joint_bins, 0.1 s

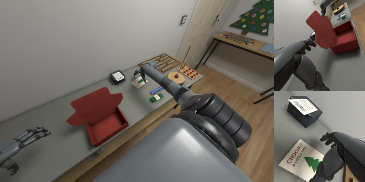R joints 17 44 -9 74 50 -52 -8, 621 -465 838, -1 0 -100, 99 11 -1, 96, tips 17 -24 116, 30 118 116, 6 119 118, -19 119 114. L joints -11 38 18 126 84 -85 -47, 427 303 974, 9 -18 -98, -46 87 -20, 96, tips 17 37 107, 32 -130 106, 6 -131 107, -20 -130 104. Torso joints 720. Base. Head -37 52. Camera 111 -45 1469, 50 -37 -78, -60 -80 0

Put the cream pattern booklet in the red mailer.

128 128 128 127 128 129 128 255 128 128 128 128 128 128 128 128 128 128 128 128 128 128 128 128 128 128 128 255 128 128 128 128 128 128 128 128 128 128 128 128 128 128 128 128 128 128
